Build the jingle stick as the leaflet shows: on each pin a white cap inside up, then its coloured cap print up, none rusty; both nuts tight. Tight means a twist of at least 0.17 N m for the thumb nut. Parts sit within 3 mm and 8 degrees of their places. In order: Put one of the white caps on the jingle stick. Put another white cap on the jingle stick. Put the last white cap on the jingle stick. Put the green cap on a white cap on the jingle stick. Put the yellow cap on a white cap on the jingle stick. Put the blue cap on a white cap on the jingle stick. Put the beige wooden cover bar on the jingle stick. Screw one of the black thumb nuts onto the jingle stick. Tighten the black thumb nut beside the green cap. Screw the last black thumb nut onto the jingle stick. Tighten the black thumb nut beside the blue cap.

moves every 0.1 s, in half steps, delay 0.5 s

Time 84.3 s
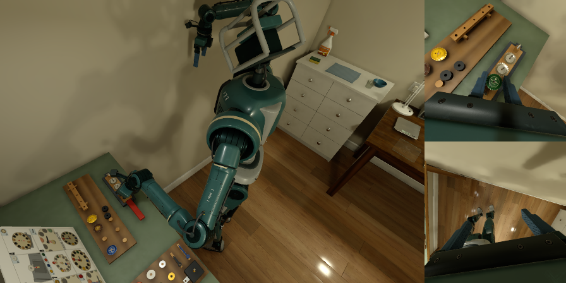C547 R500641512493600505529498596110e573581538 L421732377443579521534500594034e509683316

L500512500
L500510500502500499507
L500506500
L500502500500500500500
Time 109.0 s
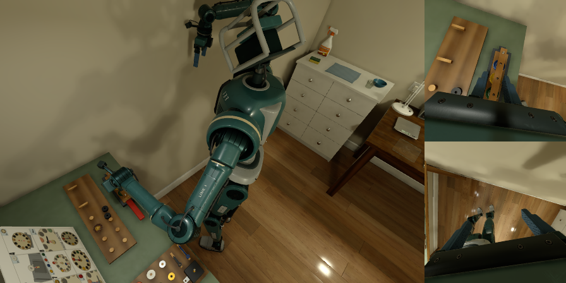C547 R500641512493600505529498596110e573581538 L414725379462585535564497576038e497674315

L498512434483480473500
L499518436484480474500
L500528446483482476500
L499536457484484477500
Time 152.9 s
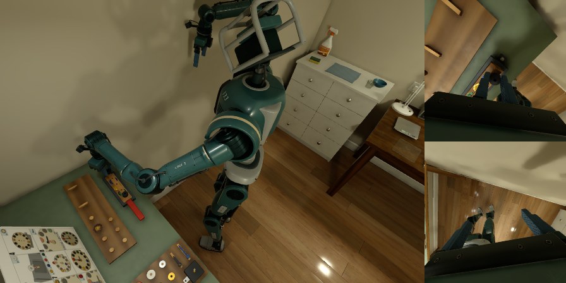C547 R500641512493600505529498596110e573581538 L404729397500600501535499594024e466673354

hold
L500506500500544500500e501502502
L502506499500588500500
L502506499500606500500
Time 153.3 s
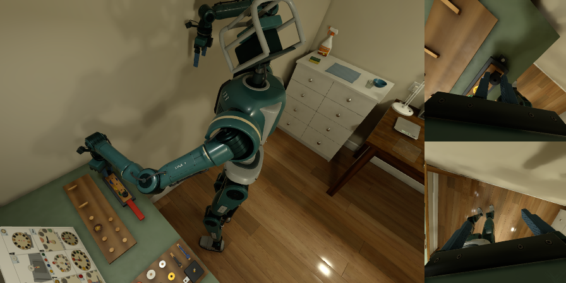C547 R500641512493600505529498596110e573581538 L403730397499600501535500594024e466673354

L502506499499606498500
L502506499498608501500
L502506499498610501500
L500506497500610500500
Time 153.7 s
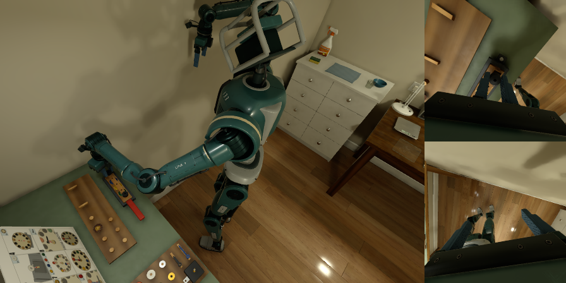C547 R500641512493600505529498596110e573581538 L403730397500600501561499579024e466673354

L499506498499610498500
L499506498498608501500e497496500
L500506497500608500500
L500506497500608500500
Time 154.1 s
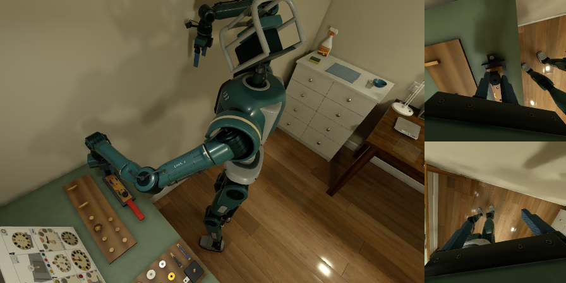C547 R500641512493600505529498596110e573581538 L404730397500600501599500514024e465670353

L500506497500608500500
L500506500498608501500
L500506500498608501500
L500506500500608500500
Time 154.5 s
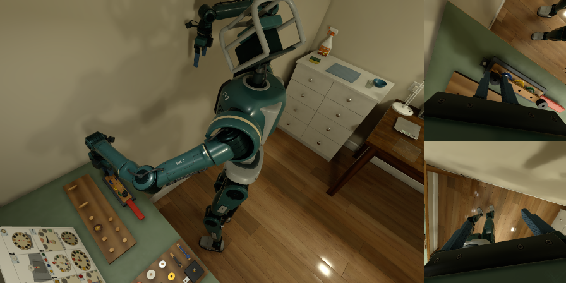C547 R500641512493600505529498596110e573581538 L404730397500600500580500440024e464668352

L498506501499602498500
L498506501500576500500
L500506503500542500510
L500506503500520500507
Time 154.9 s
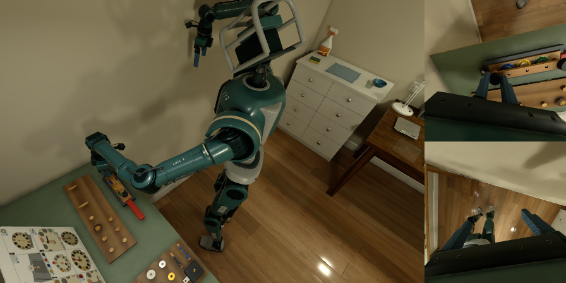C547 R500641512493600505529498596110e573581538 L404730397500600500515500401024e463666351

hold
hold
L500498500500492500500
L500498500500454500500
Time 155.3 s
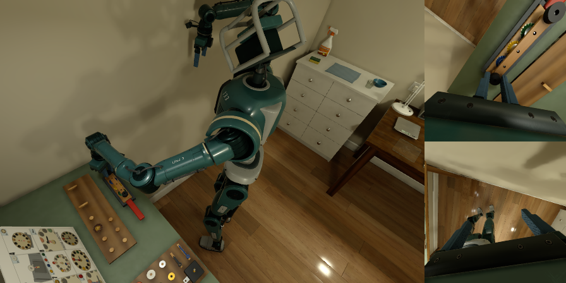C547 R500641512493600505529498596110e573581538 L404731396500600500462500408029e462664351

L500500500500412500500e504514502
L500500500500390500500
L500500500500388500500
L500500500500388500500
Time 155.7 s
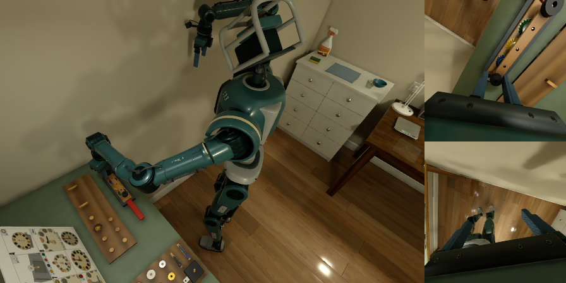C547 R500641512493600505529498596110e573581538 L404731397500600499461500408031e462664351

L500502500500386500500
L498500501500384500500
L500500500500384500500
L499500498500386500500
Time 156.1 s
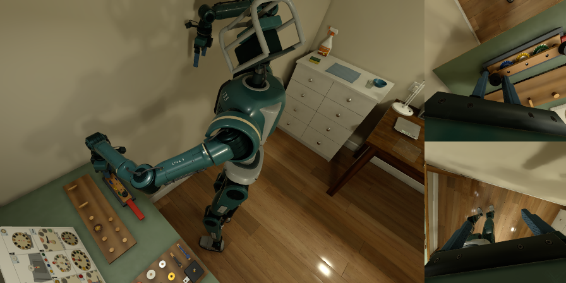C547 R500641512493600505529498596110e573582538 L404731397500600500521500402031e463666352

L499500498500386500500e508516504
L500500500500388500500
L500500500500386500500
L500500500500386500500
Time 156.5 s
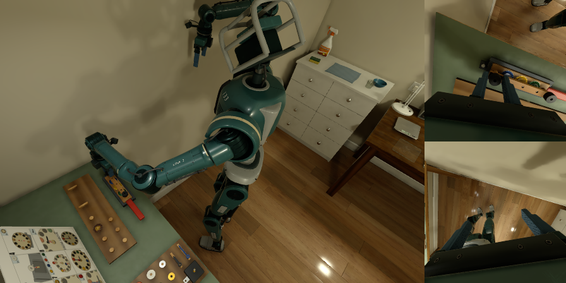C547 R500641512493600505529498596110e573581538 L404731397501600500591499459031e464668352

L500500500500386500500
L498500501501386502500
L498500501500386500500
L500500500500386500500e509518511
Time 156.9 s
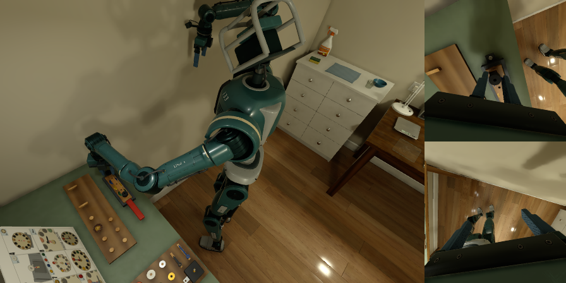C547 R500641512493600505529498596110e573581538 L403731397501600500592499540031e465671353

L499498498500384500500
L500500500500384500500
L499500498500386500500
L500500500500388500500
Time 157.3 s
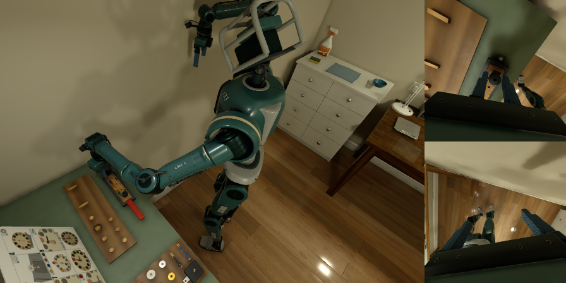C547 R500641512493600505529498596110e573581538 L403731397500600501533499594031e466674354

L500500500500388500500
L500500500500386500500
L499500498500384500500
L500500500500384500500
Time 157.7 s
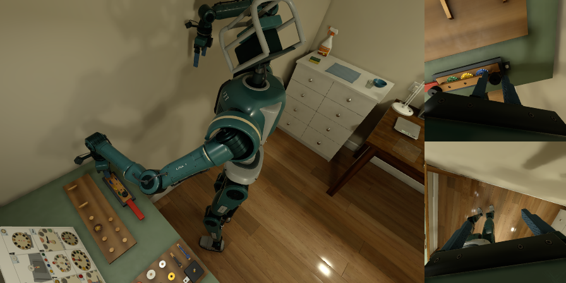C547 R500641512493600505529498596110e573581538 L403731397500600500451499587031e468677356

L500500500500386500500
L500500500503388500500
L499500498503392500500
L500500500500432500500
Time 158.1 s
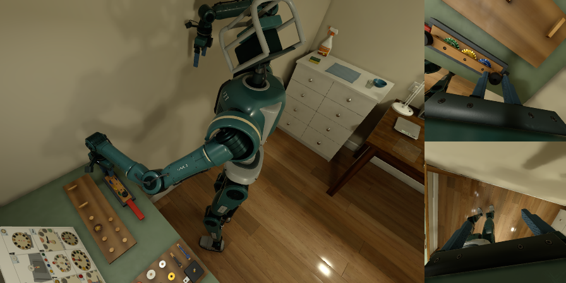C547 R500641512493600505529498596110e573581538 L403731397499600500403500523031e469680359

hold
hold
L499500498500500500500
L499500498500500500486
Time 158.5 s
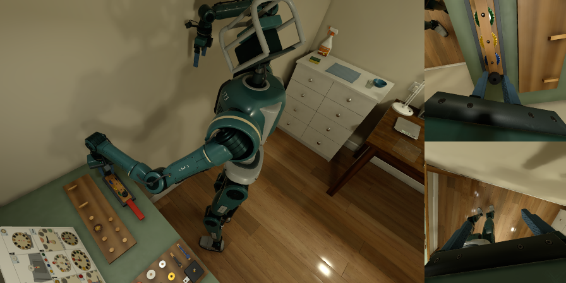C547 R500641512493600505529498596110e573581538 L403731397500600500416500445031e470683362

L502500499
L502500499500508500500
L502500499500544500500
L500500500500584500500
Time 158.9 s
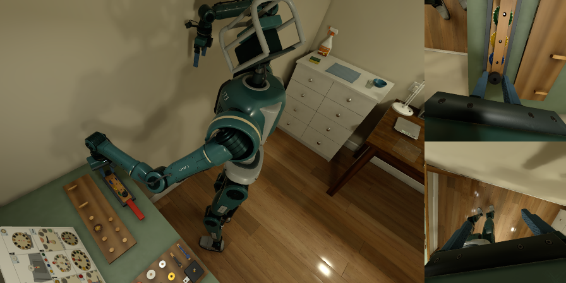C547 R500641512493600505529498596110e573581538 L404731397500600499423500436031e471683363

L500500500498606501500
L500500500498610501490
L500500500497608500500
L500500500499610498500
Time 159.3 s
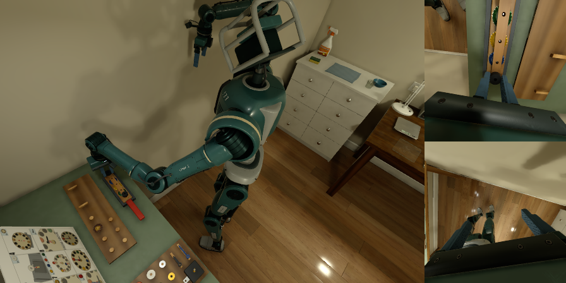C547 R500641512493600505529498596110e573581538 L404731397500600500416500446023e470683362

L500500500499610498500
L500500500500610500500
L500500500498610501500
L500500500498610501500
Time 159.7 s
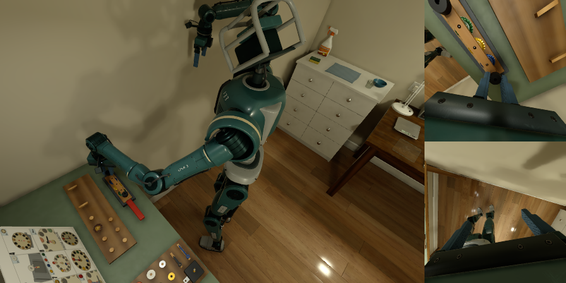C547 R500641512493600505529498596110e573581538 L404731397499600500402499521023e469679358

L500500500500610500500
L500502500499608498500
L500502500498608501500e495492497
L501502502500610500500
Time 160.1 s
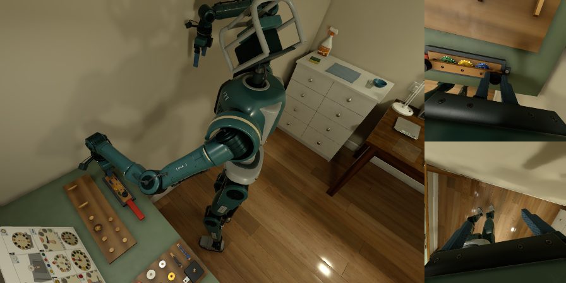C547 R500641512493600505529498596110e573581538 L404731397499600500447499585023e467676355

L501502502500612500500
L500502500500612500500
L501502502500610500500
L501502502500608500500
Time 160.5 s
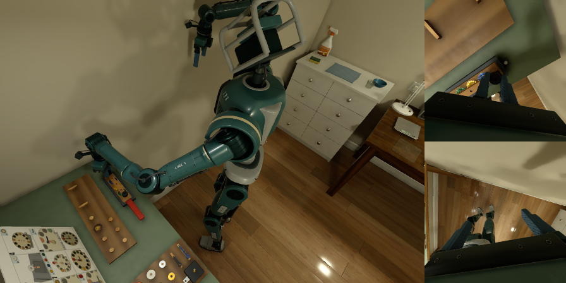C547 R500641512493600505529498596110e573581538 L404731397500600501524500597023e466673353

L501502502500608500500
L500502500500610500500
L500502500500610500500
L501502502500610500500e499496498
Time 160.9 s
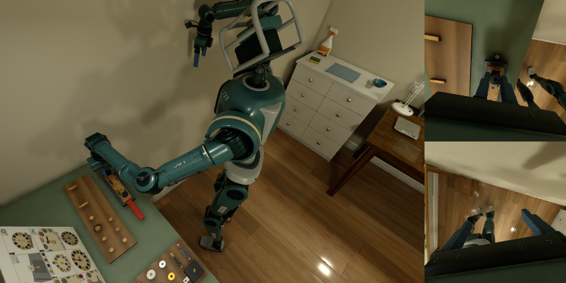C547 R500641512493600505529498596110e573581538 L404731397500600501587499550023e465670352

L501502502500608500500
L501504502500612500500
L501504502502612499500
L501504502502610499500
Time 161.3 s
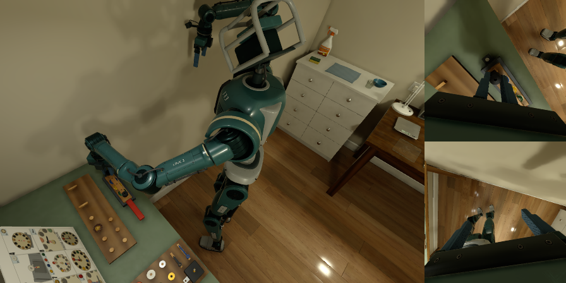C547 R500641512493600505529498596110e573581538 L403731397501600500596499472023e463667352

L501504502500608500500
L501504502501604502500
L501504502500576500500
L501504502500542500510
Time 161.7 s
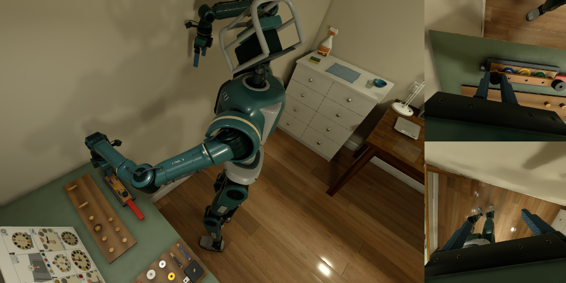C547 R500641512493600505529498596110e573581538 L403731397501600499547499412023e463666352

L501504502502518499508
hold
L500498500500500500500
L500498500500490500500
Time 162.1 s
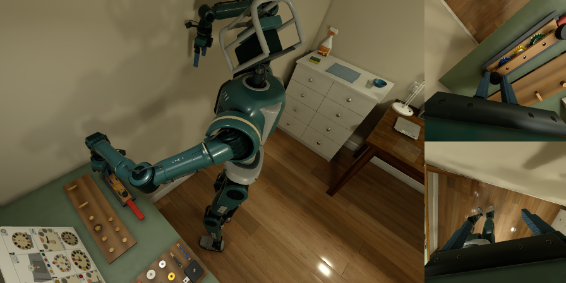C547 R500641512493600505529498596110e573581538 L403731397500600499479499402023e462664351

L499498498500452500500
L499500498500412500500
L500500500500390500500e505514503
L500500500500386500500
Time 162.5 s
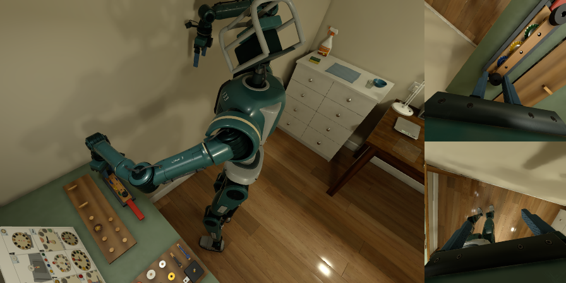C547 R500641512493600505529498596110e573581538 L403731397500600500471500404031e462664351

L500500500500384500500
L500500500500388500500
L500500500500386500500
L500500500500386500500
